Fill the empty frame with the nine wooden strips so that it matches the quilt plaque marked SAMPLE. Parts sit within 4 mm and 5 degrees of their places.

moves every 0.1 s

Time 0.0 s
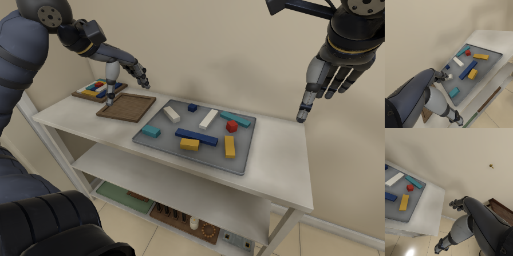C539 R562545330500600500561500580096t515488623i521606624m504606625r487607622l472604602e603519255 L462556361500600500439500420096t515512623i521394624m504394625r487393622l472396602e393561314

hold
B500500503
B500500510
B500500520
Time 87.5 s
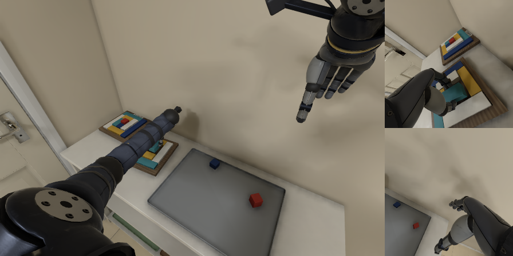C539 R562545330500600500561500580096t515488623i521606624m504606625r487607622l472604602e603519255 L459653412498600500591502458031t513477624i524432625m507430625r490457556l478458551e442604331

L500500500500497500500
L500501501500495500500
L501503501t502488498
L500505500500499500500
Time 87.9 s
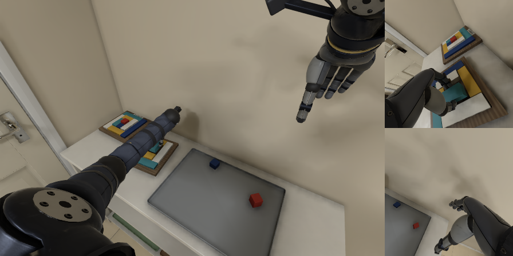C539 R562545330500600500561500580096t515488623i521606624m504606625r487607622l472604602e603519255 L459654413498600500593502462031t514477624i524432625m507430625r490457556l478458551e444604331

L499507499
L499507498
L500508499
L500508500
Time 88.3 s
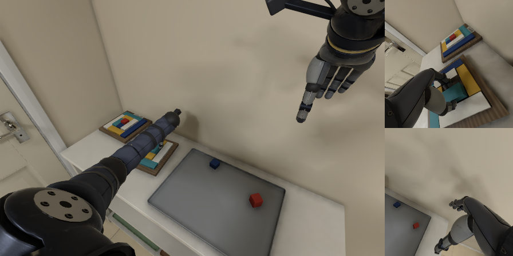C539 R562545330500600500561500580096t515488623i521606624m504606625r487607622l472604602e603519255 L459657412498600500593502463031t514477624i524432625m507430625r490457556l478458551e445605331

L501508500
L500507500
hold
hold
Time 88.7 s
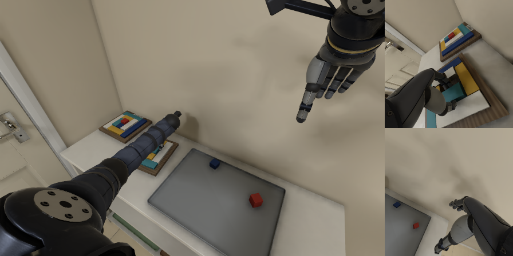C539 R562545330500600500561500580096t515488623i521606624m504606625r487607622l472604602e603519255 L459660412498600500593502463031t514477624i524432625m507430625r490457556l478458551e446606331

L500500499t503488498m499505499
hold
hold
L501499500
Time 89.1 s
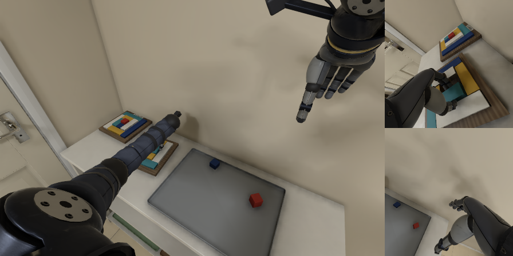C539 R562545330500600500561500580096t515488623i521606624m504606625r487607622l472604602e603519255 L459660412498600500593502463031t515477624i524432625m506431625r490457556l478458551e446606331

L502500499t501491498i499505499m500503499
L502500499t500497500i500502500m500501500
L502501499t500501500i500499500m500499500
Lt500502500i500498500m500498500
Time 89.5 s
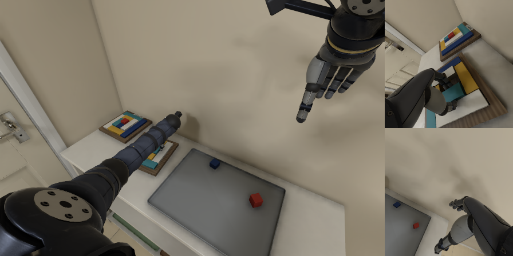C539 R562545330500600500561500580096t515488623i521606624m504606625r487607622l472604602e603519255 L460660412498600500593502463034t515478625i524430626m506429626r490457556l478458551e446606331

L501500500t500503500i500497500m500497500
Lt500504500i500496500m500496500
Li500496500r500500501l500500501
Lt501501500r500500503l500501504
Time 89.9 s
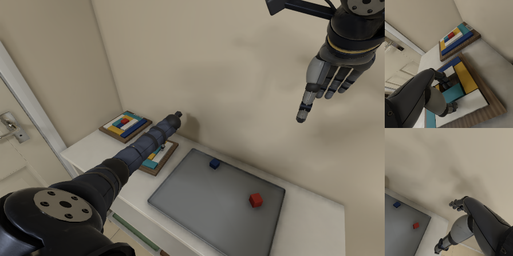C539 R562545330500600500561500580096t515488623i521606624m504606625r487607622l472604602e603519255 L460660412498600500593502463042t514482624i524426626m506425626r490458557l478458551e446606331

Lt501502500i500497500m500497500r500501503l500501503
L500499500i500497500r500502506l501502505
L500496500t500502500l500500503
L501489499r500500504l500500503
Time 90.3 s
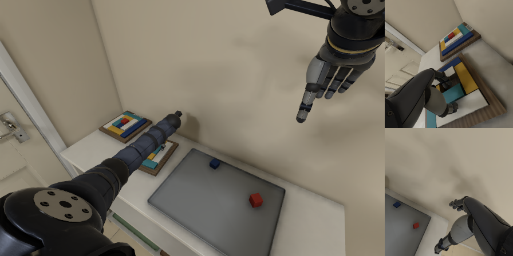C539 R562545330500600500561500580096t515488623i521606624m504606625r487607622l472604602e603519255 L460659412498600500593502463046t515484624i524423626m507423626r490460563l478460557e446606331

L503482498500501500500r500500502l501500502
L512482496500505500500r500500502l501500501
L521485494500510500500l501500501e494499499
L524490492500514500500r500500502
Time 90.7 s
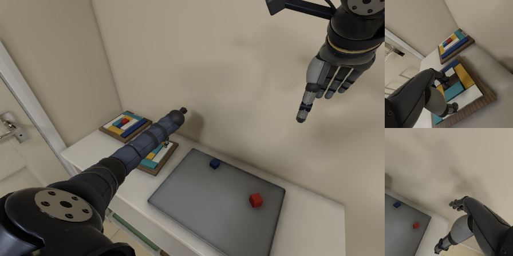C539 R562545330500600500561500580096t515488623i521606624m504606625r487607622l472604602e603519255 L466652410498600501588502453047t515484624i524422626m507422626r490459565l479460558e444605331

L523495493500517500500l500501501
L522498493500518499500
L521499493500518499500
L522499493500519500500
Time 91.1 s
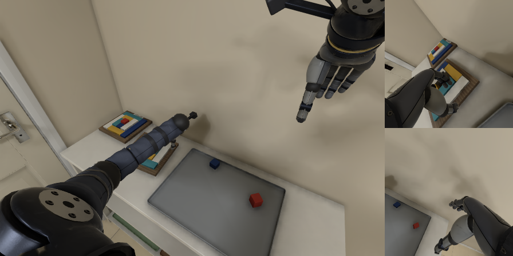C539 R562545330500600500561500580096t515488623i521606624m504606625r487607622l472604602e603519255 L476651407499600501572502431047t515484624i524422626m507422626r490460566l478461559e441606329

L522500493500519500500
L522500493500518500500
L522500493500518500500
L522500493500518500500
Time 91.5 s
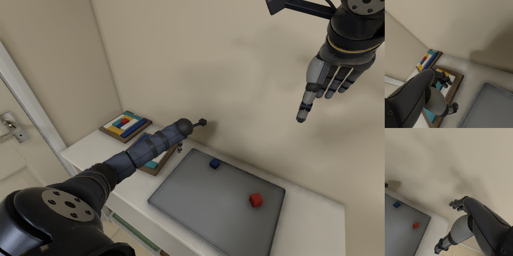C539 R562545330500600500561500580096t515488623i521606624m504606625r487607622l472604602e603519255 L486651404498600502550502413047t515484624i524422626m507422626r490460566l478461559e438607327

L522500493500518499500
L521499493500518499500
L521500493500518500500e495496501
L522500493500518500500
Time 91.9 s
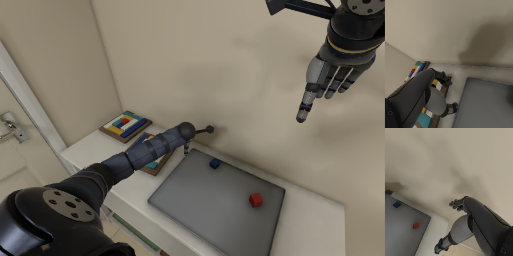C539 R562545330500600500561500580096t515488623i521606624m504606625r487607622l472604602e603519255 L495651401499600502524502403047t515484624i524422626m507422626r490460566l478461559e437607327

L522500493500518499500
L522499493500518499500
L522500493500518500500
L522499494500519500500
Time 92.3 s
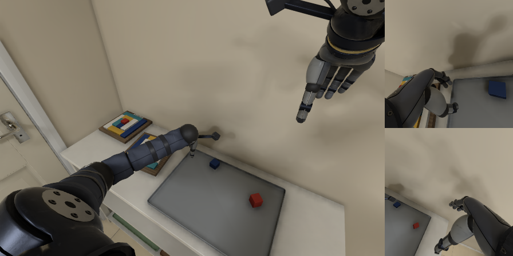C539 R562545330500600500561500580096t515488623i521606624m504606625r487607622l472604602e603519255 L505651398500600502496502400047t515484624i524422626m507422626r490460566l478461559e436606327

L522499494500519500500
L521500493500518499500
L522501492499518499500
L522500493500518500500
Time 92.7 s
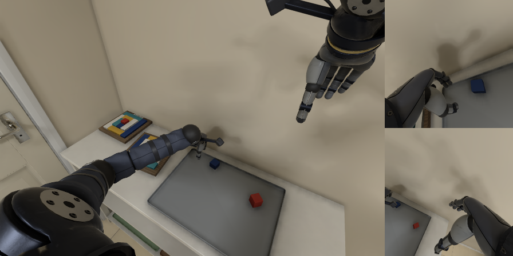C539 R562545330500600500561500580096t515488623i521606624m504606625r487607622l472604602e603519255 L515651395500600502468502405047t515484624i524422626m507422626r490460566l478461559e437605328

L522500493500518500500
L521501493500518500500
L521502493500518499500
L522504494500518499500
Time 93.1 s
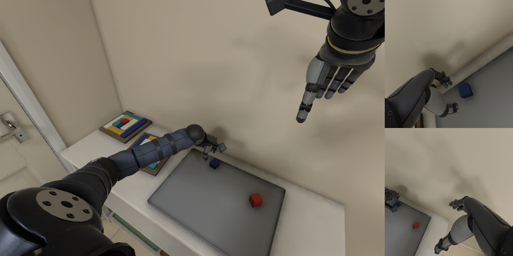C539 R562545330500600500561500580096t515488623i521606624m504606625r487607622l472604602e603519255 L524652392501600502443502418047t515484624i524422626m507422626r490460566l478461559e440604330

L520507494500517500500
L514510495500511500500
L508513497500505500500
L504509499
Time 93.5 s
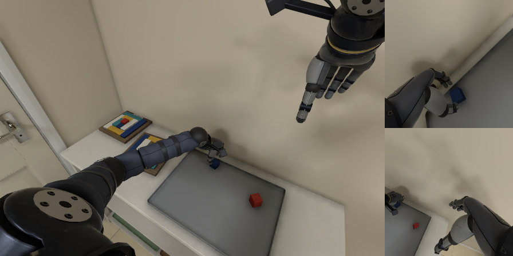C539 R562545330500600500561500580096t515488623i521606624m504606625r487607622l472604602e603519255 L530657390501600502432502427047t515484624i524422626m507422626r490460566l478461559e444605331

hold
hold
hold
L500506500
L500512500
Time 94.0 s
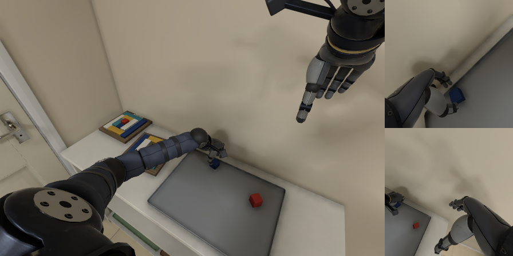C539 R562545330500600500561500580096t515488623i521606624m504606625r487607622l472604602e603519255 L530658390501600502432502427047t515484624i524422626m507422626r490460566l478461559e444605331

L500513499
L500511499500501500500t500496500i500505500m500505500
L500507499t500488500i500513500m500513500
L500503500t500488500
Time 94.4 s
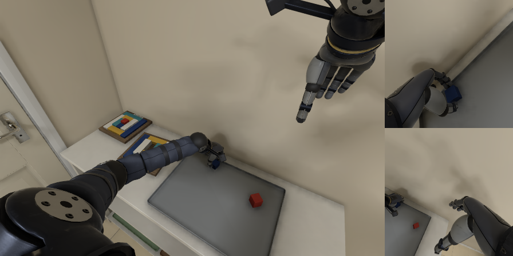C539 R562545330500600500561500580096t515488623i521606624m504606625r487607622l472604602e603519255 L530662390501600501431502427037t515480625i524428626m507428626r490460566l478461559e445607329

Lt500497499i500502499m500502499
Lt500493498i499501499m500501498r500500498l501500499
Lt501488497i499504498m499503497r500500497l501500497
Lm499505499
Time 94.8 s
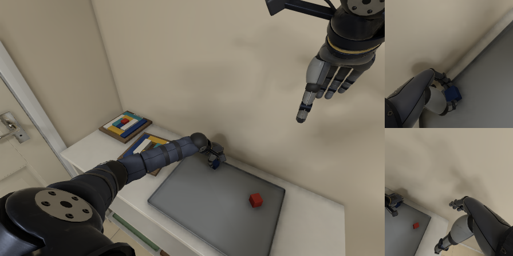C539 R562545330500600500561500580096t515488623i521606624m504606625r487607622l472604602e603519255 L530663390501600502431502427032t515477624i524430625m506430625r490460565l479461558e445607330

Li499506499m500506499r500500497l501499497
Lr500500497
Ll500499498
Lr500500497l500500498
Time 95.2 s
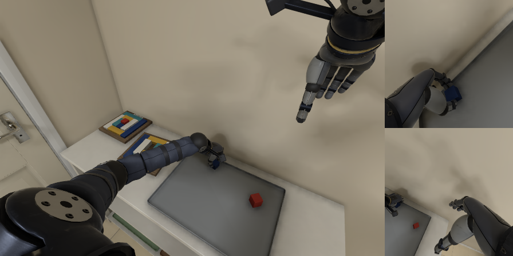C539 R562545330500600500561500580096t515488623i521606624m504606625r487607622l472604602e603519255 L530663390501600502431502427031t515477624i523431625m507431625r490460561l479460555e445607330

L500498500
L500490500r500499497l500499498
L498480500
L490471503500498500500
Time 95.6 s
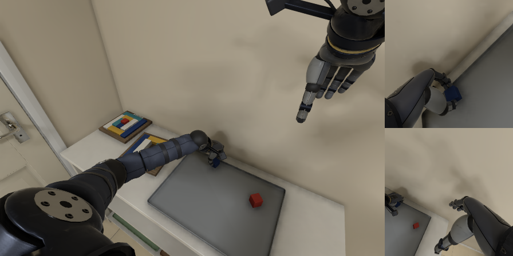C539 R562545330500600500561500580096t515488623i521606624m504606625r487607622l472604602e603519255 L530658390501600502431502427031t515477624i523431625m507431625r490459558l478459552e444606330

L479468508500497500500r500499498l500499498e480483507
L466476513499496500500
L457487516499495500500
L453494518500494500500r500499499
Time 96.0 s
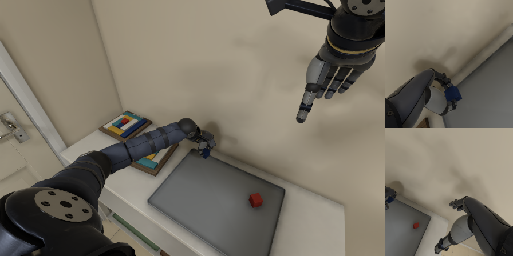C539 R562545330500600500561500580096t515488623i521606624m504606625r487607622l472604602e603519255 L516648395501600501436502423031t515477624i523431625m507431625r490458556l478458551e433599332

L452498519500494500500
L451500518500494500500
L452500518500495500500
L452500518500495500500
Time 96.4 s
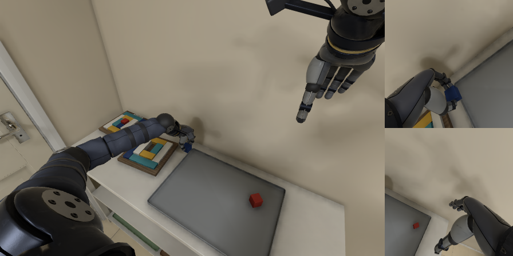C539 R562545330500600500561500580096t515488623i521606624m504606625r487607622l472604602e603519255 L495648404501600502443502418031t515477624i523431625m507431625r490457556l478458550e421592329

L452500518500494500500
L452500518500494500500
L452499518500494500500
L452500518500494500500
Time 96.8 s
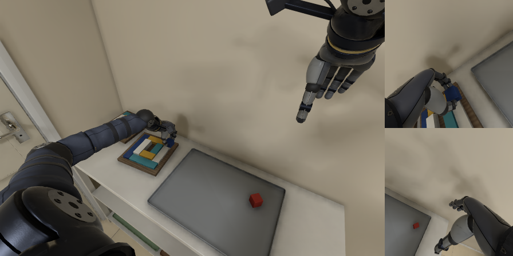C539 R562545330500600500561500580096t515488623i521606624m504606625r487607622l472604602e603519255 L474648412501600501451502413031t515477624i523431625m507431625r490457556l478458550e413586327

L453501518500494500500
L458504516500495501500
L465507513500496501500
L478510508
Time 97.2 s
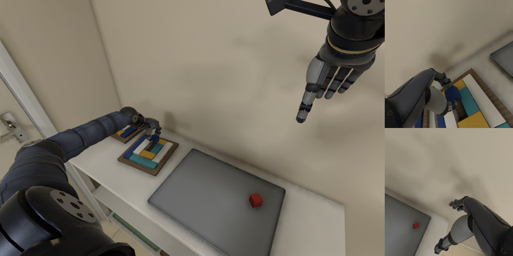C539 R562545330500600500561500580096t515488623i521606624m504606625r487607622l472604602e603519255 L455649419501600501457501410031t515477624i523431625m507431625r490457556l478458550e411584326

L490512504
L498508501
L500503500
hold
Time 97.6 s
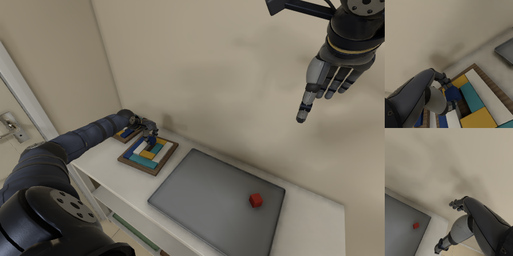C539 R562545330500600500561500580096t515488623i521606624m504606625r487607622l472604602e603519255 L452653420500600501458501409031t515477624i523431625m507431625r490457556l478458550e412585326

hold
hold
L502500500
L503500500
L502503500
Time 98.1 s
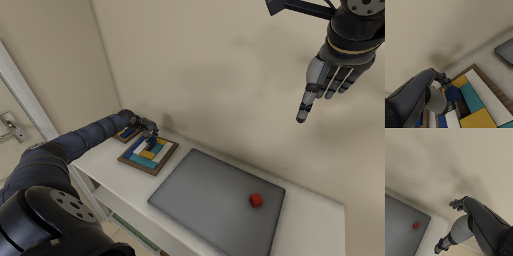C539 R562545330500600500561500580096t515488623i521606624m504606625r487607622l472604602e603519255 L453653420500600501458501409031t515477624i523431625m507431625r490457556l478458550e412586326

L501505500
L500507500
L500509500
L500510499
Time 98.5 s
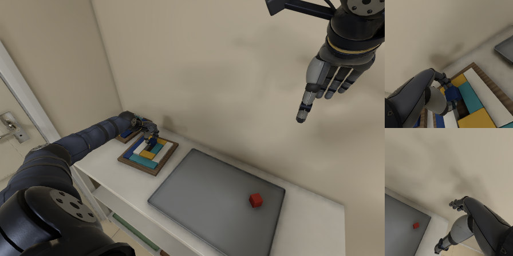C539 R562545330500600500561500580096t515488623i521606624m504606625r487607622l472604602e603519255 L453656420500600501458501409031t515477624i523431625m507431625r490457556l478458550e414588327

L500510499
L500508500
L500505500
L500502500
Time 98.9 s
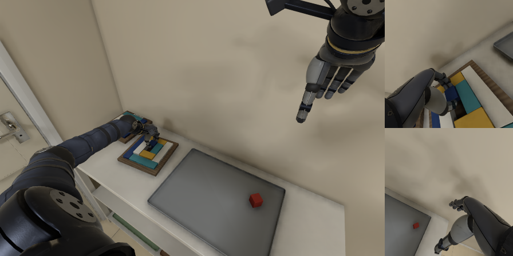C539 R562545330500600500561500580096t515488623i521606624m504606625r487607622l472604602e603519255 L453660420500600501458501409031t515477624i523431625m507431625r490457556l478458550e415589326

hold
L500500500
hold
Lt500489498i500505499m499505498
L500500500500502500500
L500500501500503500500t500492498i500504499m500504498
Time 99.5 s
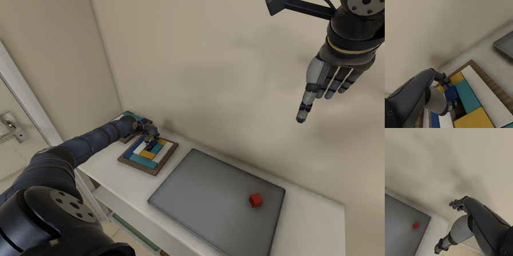C539 R562545330500600500561500580096t515488623i521606624m504606625r487607622l472604602e603519255 L453660420500600501457501410031t515477624i524431625m506431625r490457556l478458550e415590327

L501500501t500497500i500501500m500501500
L501500501t500501500i500499500m501499500
Lt500502500i499498500m500498500
L500500500t500503500i499496500m500497500
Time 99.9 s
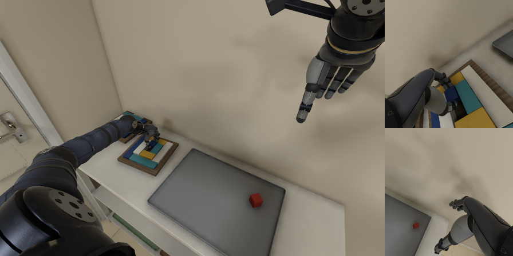C539 R562545330500600500561500580096t515488623i521606624m504606625r487607622l472604602e603519255 L453660421500600501455501411035t515479624i524429625m507429625r490457556l478458550e416590327

Lt500503500i500496500m500496500
Li500497500m500496500r500500501l500500501
Lt501503500i500497500m500496500r500500503l500502504
L500499500i500497500m500496500r500503505l501502506
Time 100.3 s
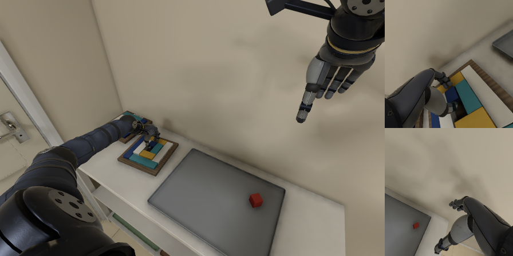C539 R562545330500600500561500580096t515488623i521606624m504606625r487607622l472604602e603519255 L453660421500600501455501410042t515482624i523425625m507424625r490458557l478459552e416590327

L500496500t500502500r500502506l500501503
L501489499m500499500r500501503l501502503
L503482497r500500502l501502503e490487500
L515479490500503500500r500500502l501501504e488484499
